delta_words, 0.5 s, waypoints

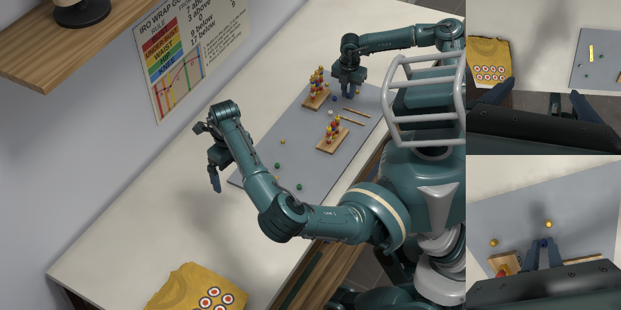R 252 1455 1650, 0 100 1, 82 0 -57, 17. L -121 1202 1086, 0 100 0, 68 0 73, 110. Base. Camera 2289, -7 72 69, 99 10 0

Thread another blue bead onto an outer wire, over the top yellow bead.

R left 2 up 32 near 9 close 17 B500500500
